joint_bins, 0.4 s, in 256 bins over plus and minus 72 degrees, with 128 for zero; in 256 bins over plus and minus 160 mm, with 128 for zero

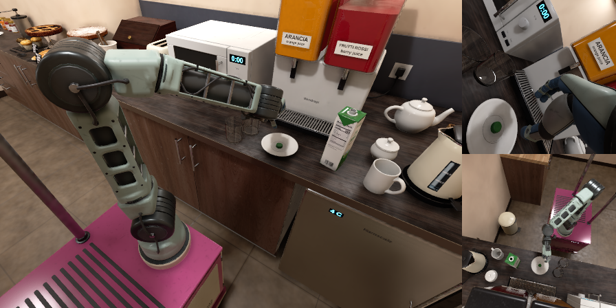R joints 49 -9 11 123 66 43 -111, 710 -260 1013, 38 -17 -91, 85 44 27, 52, tips 13 7 105, 20 71 105, 5 72 105, -8 34 55, -18 33 50. Camera 52 -503 1462, 62 40 -67, 55 -84 0

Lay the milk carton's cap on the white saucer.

127 122 124 131 136 131 116 164 128 128 128 128 128 128 128 128 128 128 128 128 128 128 128
